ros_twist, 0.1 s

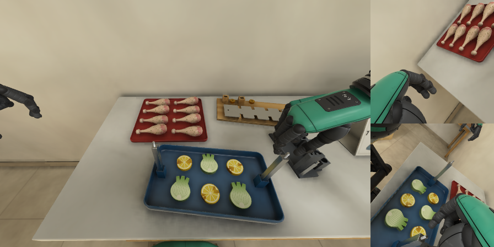R 327 -222 187, 0 0 -100, 9 100 0, 14, tips 15 26 124, 15 67 126, 7 43 73, -10 41 64, -21 39 58. L 392 408 204, 1 0 -100, -94 34 -1, 64, tips 15 -7 124, 24 -86 126, 6 -86 126, -10 -40 66, -21 -39 59. Base. Head 0 34. Camera 167 0 428, 71 0 -71, 0 -100 0

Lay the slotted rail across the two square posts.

right_twist: {linear: {x: 0.000, y: 0.001, z: 0.035}, angular: {x: 0.00, y: 0.00, z: 0.00}}
right_gripper: {position: 0.013}
right_thumb: {thumb_x: 0.000, thumb_y: 0.000, thumb_z: 0.000}
right_index: {index_x: 0.000, index_y: 0.000, index_z: 0.000}
right_middle: {middle_x: 0.000, middle_y: 0.000, middle_z: 0.000}
right_ring: {ring_x: 0.000, ring_y: 0.000, ring_z: 0.000}
right_little: {little_x: 0.000, little_y: 0.000, little_z: 0.000}
left_twist: {linear: {x: 0.000, y: 0.000, z: 0.000}, angular: {x: 0.00, y: 0.00, z: 0.00}}
left_gripper: {position: 0.064}
left_thumb: {thumb_x: 0.000, thumb_y: 0.000, thumb_z: 0.000}
left_index: {index_x: 0.000, index_y: 0.000, index_z: 0.000}
left_middle: {middle_x: 0.000, middle_y: 0.000, middle_z: 0.000}
left_ring: {ring_x: 0.000, ring_y: 0.000, ring_z: 0.000}
left_little: {little_x: 0.000, little_y: 0.000, little_z: 0.000}
cmd_vel: {linear: {x: 0.000, y: 0.000}, angular: {z: 0.00}}
head: {pan: 0.00, tilt: 0.00}
